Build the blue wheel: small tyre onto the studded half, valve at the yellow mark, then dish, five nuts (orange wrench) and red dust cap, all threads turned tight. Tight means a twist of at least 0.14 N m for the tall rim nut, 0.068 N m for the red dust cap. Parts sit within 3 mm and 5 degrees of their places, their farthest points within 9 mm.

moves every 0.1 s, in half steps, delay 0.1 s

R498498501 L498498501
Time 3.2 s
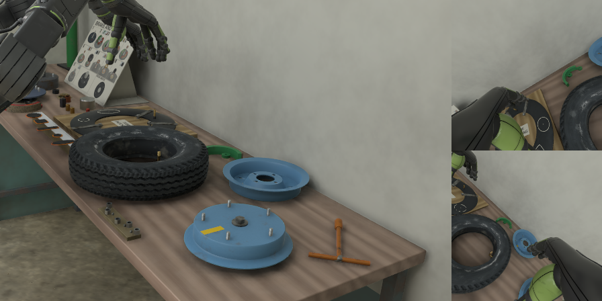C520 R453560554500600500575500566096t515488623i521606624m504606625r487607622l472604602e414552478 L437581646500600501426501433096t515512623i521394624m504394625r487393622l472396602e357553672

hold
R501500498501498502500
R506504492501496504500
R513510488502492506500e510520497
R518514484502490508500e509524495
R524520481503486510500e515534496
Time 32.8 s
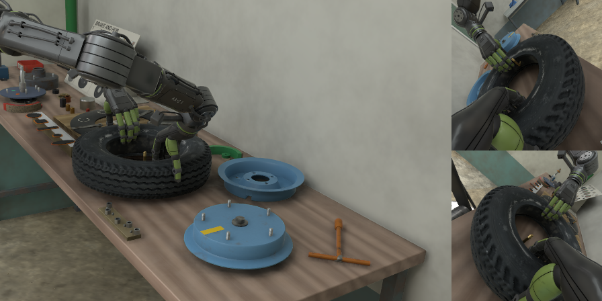C520 R473632574499600500442499582078t516499626i521592626m504593626r488594622l472596607e447553505 L432632631504600505442498581077t515500624i521408626m504408626r488406622l473409609e350571681

R480430495499516498500 L506426507497514497500
R473422491499522498500 L513418511495520497500
R470414490499526498500 L518416512497524497500e531468485
R470412490499528498500 L522412511497526497500e538464479
R471416492499528498500 L524414510497526497500e540462474
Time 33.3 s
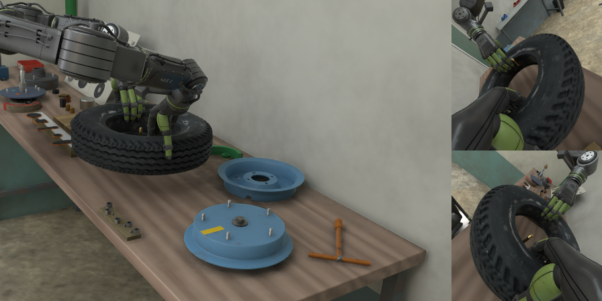C520 R468614572499600500456500590078t516499626i521591626m504592626r488594622l473595607e440548494 L437615635505600505456498590077t515500625i521408626m504408626r488406622l473410609e354564680

R469418494499526498500 L523416508497526497500t503449491i500525498r499507501l500497499e545458469
R470422496499526498500i500477499m500490499r500493500l500497501 L521418507497524497500e543456467
R479448498 L509444502498516499500
R490476501500508500500 L499472496t503450492i499524499r500505500l500503501
Lm500512498l500502501
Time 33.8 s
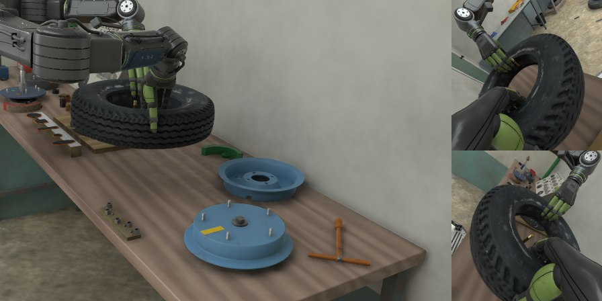C520 R462599569499600500473500596078t516498626i521591626m504592626r488593622l473595607e432546484 L443600637505600504473498596077t516500625i521408626m504408626r488406622l473408608e362554673

R497492505499502498500t500545496 L495488497
hold
hold
hold
B503497494
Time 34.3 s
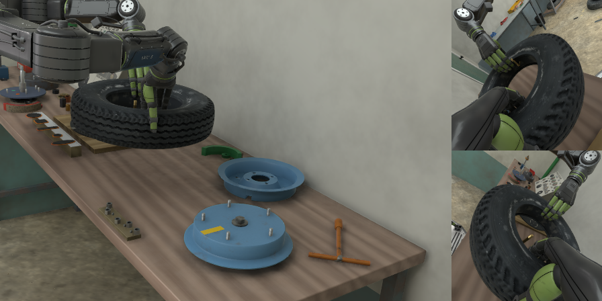C520 R462600570499600500473500596078t516498626i521591626m504592626r488593622l473595607e432546484 L443600637505600504473498596077t515500625i521408626m504408626r488406622l473410609e363554673

R497490503 B508492484
B515485471
B521480460
B526474450
B530469441
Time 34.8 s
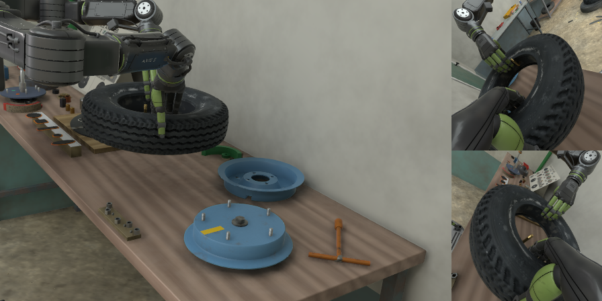C520 R470599557499600500483500598078t515498626i521591626m504592626r488593622l473595607e433546477 L458599626506600503482498598077t516500625i521408626m504408626r488406622l473410609e378554670

B533465434
B535462428
B537460425
B538458421
B538458421
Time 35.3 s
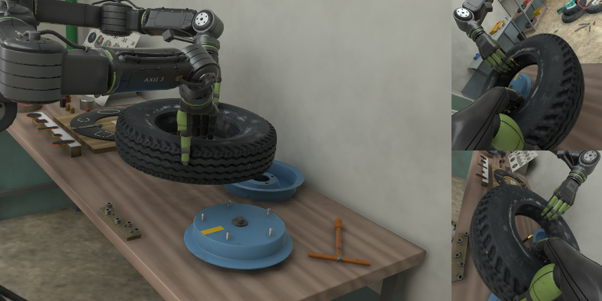C520 R488599518499600500509500600078t515498626i521591626m504592625r488593622l473595607e431546451 L494600588506600502508498600077t516500625i521408626m504408626r488406622l473410609e426554652

B538459422
B537461426
B534464431
B531467437
B527472446
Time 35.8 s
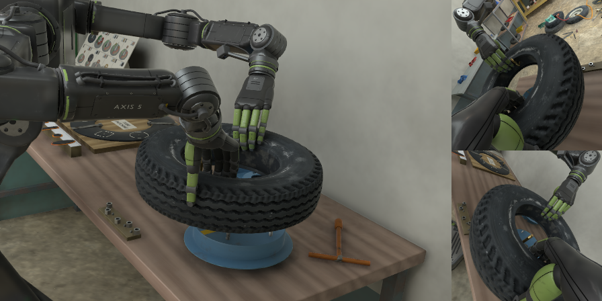C520 R495600472499600501536500593078t515498625i521591626m504592625r488593622l473595607e421546423 L520600538506600500535498594077t516500625i521408626m504408626r488406622l473410609e473554618

B523477455
B518482465
B512488477
Rt500545497l500498501 B506494489
hold
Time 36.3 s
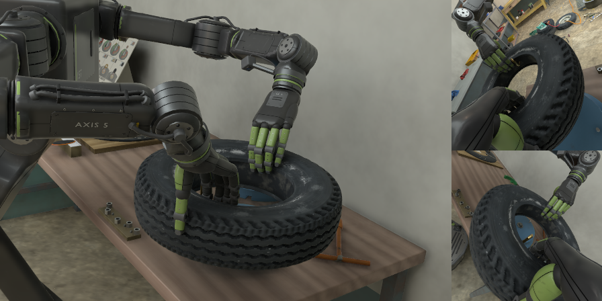C520 R494600449499600501548499588078t515498625i521591626m504592625r488593622l473595607e412546410 L527600511507600499548497588077t516500625i521408626m504408626r488406622l473410609e494554595

hold
Ri500478500l500502499
hold
hold
hold
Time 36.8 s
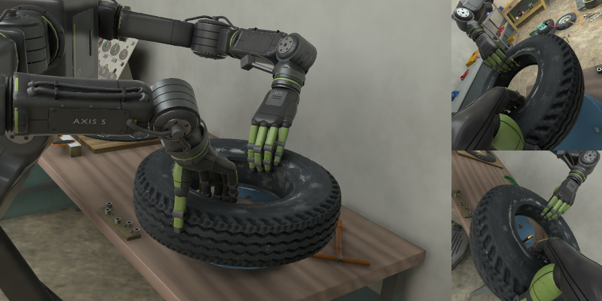C520 R493599450500600501548500588078t515498626i521591626m504592625r488593622l473598606e412546410 L527599513507600499547498588077t516500625i521408626m504408625r488406622l473410609e494554594

hold
hold
R498494546499500498500 L498494544499500496500
R501498585499500496500 L503498584496500495500t501450491r499506500
R503500607496500495500 L506500604495500497500
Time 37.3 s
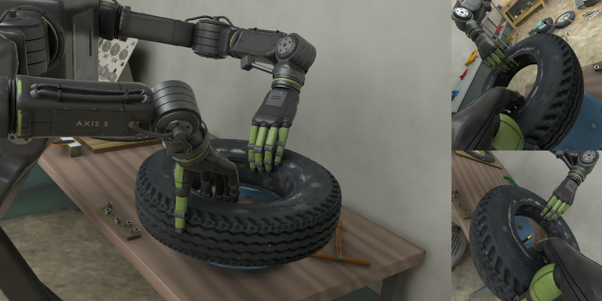C520 R494600455500600502548499588078t515498626i521591626m504592626r488593622l473598606e413546410 L527600517509600500548496588077t516500625i521408626m504407625r488406622l473410609e494554596

R505498607496502495500 L506502604495500497500e493508577
R504502596496502495500 L506504594e487508570
R501510585 L502508582497500497500e486512560
R499522565498500494500 L500520560497502497500e485518544
R498530544 L499530542e491516526
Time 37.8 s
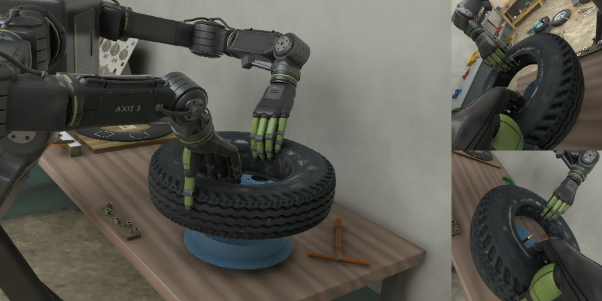C520 R496604480503600498549500587078t515498626i521591626m504592626r488593622l473598606e426547411 L530604542512599497548497588077t515500625i521408626m504407625r487406622l473410609e491558619

R496520522 L497520519
R496502509
L496490501
hold
R497494505 L494494502
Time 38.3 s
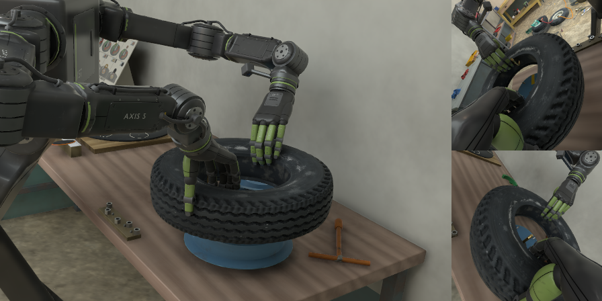C520 R496609483504600498550499587078t515499626i521591626m504592626r488593622l473598606e430548412 L531609545512599497549497587077t515500625i521408626m504407625r487406622l473410609e490560623

R501514504 L497514503498498501500
R505534503500498500500 L499534502
R505544503 L501544502498496501500
R504542501 L501542502
R501538502499498498500 L498536501
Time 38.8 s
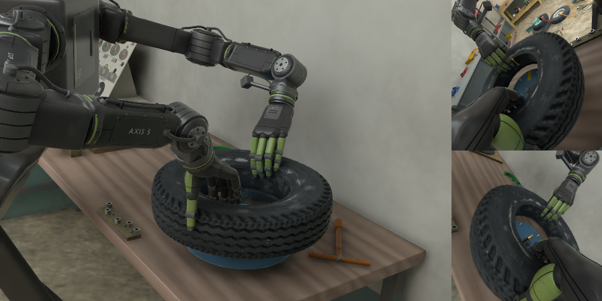C520 R498617483504600498549500587078t515498626i521591626m504592626r488593622l473598606e433550412 L531618546512599497547497588077t515500625i521408626m504407625r487406622l473410609e489564622

R497532503 L496532501
R495530504 L496528501
R495526504e517506508 L496526501
R497514503e514502506 L498512501
Re507498502
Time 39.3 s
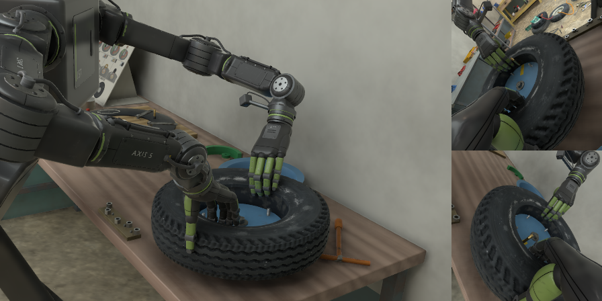C520 R498628483504600498548500588078t516499626i521592626m504592626r488593622l473598606e435552413 L531628546512599497548497588077t515500625i521408626m504407625r487405622l473410609e488570620

L496490501
hold
Lt503450492
R497496503 L494496502498498501500
R497502503500498500500 L494502502e503500495
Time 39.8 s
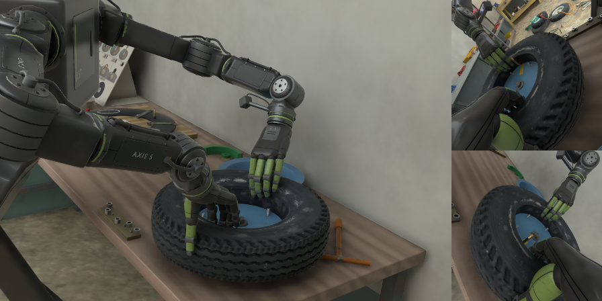C520 R498628483504600498548500587078t515499626i521591626m504592626r488593622l473598606e436552414 L531629546512599497548497588077t515500625i521408626m504407625r487405622l473410609e488570620

R495504504 L494504502e502504493
R495502505 L496500501e502504493
R495498504 L496498501e502504493
R497496503 Le502500493
R497496503
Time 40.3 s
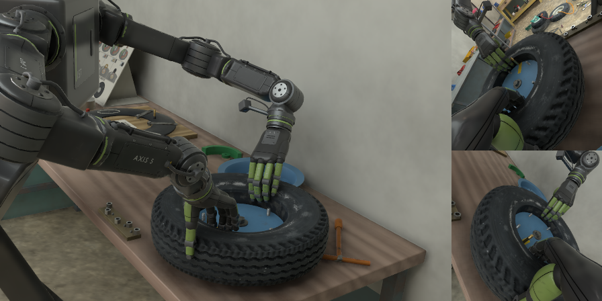C520 R498630483504600498548500588078t516498626i521591626m504592626r488593622l473598606e437553414 L531631546512599497547497588077t515500625i521408626m504407625r487406622l473410609e488571620

hold
R497502503t499533500i500483500m501492500r500494501 L496498501499500502500t502462496i500519499m500509499r500505501
Rt499511501i500494500m500497500r500498500 Lt501487501i500506501m500503500r500502500
Rt500499500i500501500m500501500r500501500l500501500 Lt500501500i500499500m500499500r500499500l500499500
Rt500497500i500503501m500503500r500503500l500503499 L496494499t500503500i500497500m500496500r500496500l500497499
Rt500498500i500504501m500504500r500504500l500501499 Lt499504500i500495500m500494500r500494500l500495498
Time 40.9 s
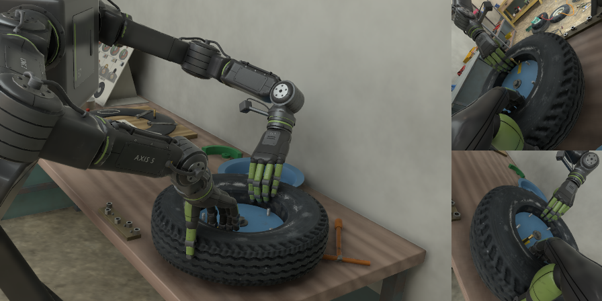C520 R498631484504600498548500588081t515496625i520592626m504593626r488594622l473598605e437553414 L531632546511599496547498588080t515502624i521407626m504407625r488406622l473410609e488572619

R496500499i500502500l500499500 Lt500505500i500493500m500492500r500494500l499491496
Lt500504500m500495500l499492496
Lt500501500i500497500
R499496502 L499498504
R499482502 L497484503
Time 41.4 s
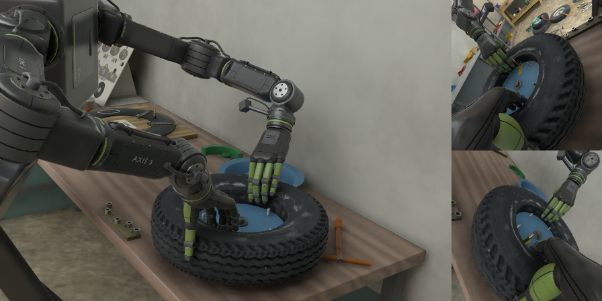C520 R498631483504600498548499588087t515494625i520597626m504596626r488597622l473598605e437553414 L531631545511599496547498588094t515509624i521399626m504399625r488399622l473403606e488572619

R499466502i501499500 L497466503
R496446501i500502500m500504500r500504500 L497446503e507470509
R496430501i500504500m500505500 L497430503
R499418502t500499500i500504500r500504500 L497418503
R499420502i500502500 L497420503
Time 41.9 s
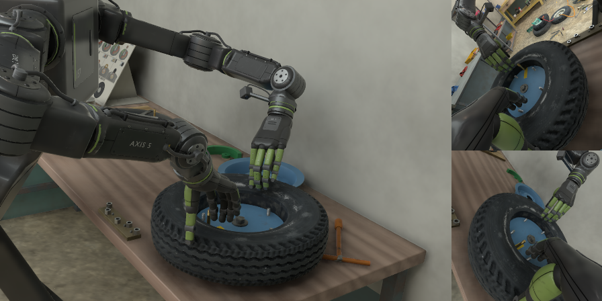C520 R498621483504600498548499588089t515495625i521598626m504600626r488600622l473598605e434550413 L531621546511599496547498588093t515508624i521399626m504399625r488399622l473403606e489566621

R499446502t500498499 L499448502
Ri500501500 L499480502
hold
hold
R499498502
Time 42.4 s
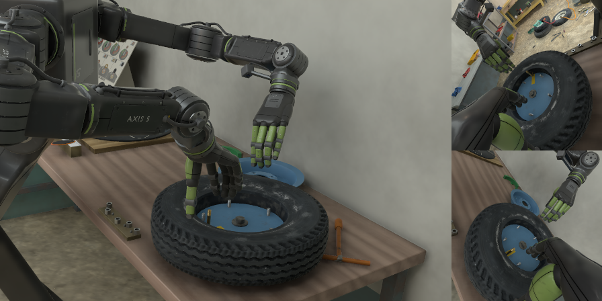C520 R498610483504600498548499588093t515493624i521600626m504601626r488602622l473598605e432548412 L531610546511599496547498588094t515508624i521399626m504399625r488399622l473403606e490562622

hold
L496498501
hold
L497500503
hold
hold
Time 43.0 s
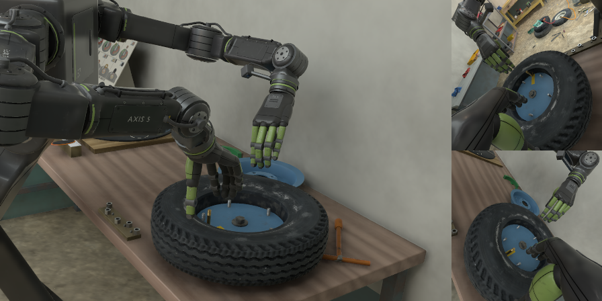C520 R498610483504600499548499588093t515492624i521600626m504601626r488602622l473598605e432548412 L530610546511599496547498588094t515508624i521399626m504399625r488399622l473403606e490562622

hold
B500499504
B501498514
B503495530
B505493545
B506491558
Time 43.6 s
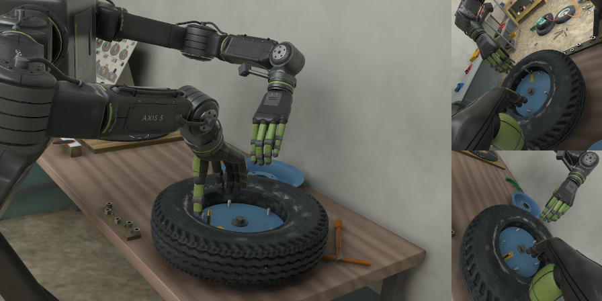C520 R502610488504600499542499591093t515492624i521600626m504601626r488602622l473598605e438548413 L531610552511599497542498591094t515508624i521399626m504399625r488399622l473403606e487562625

B507489566
B508488571
L496496501 B508489571
B507490568
B506491560
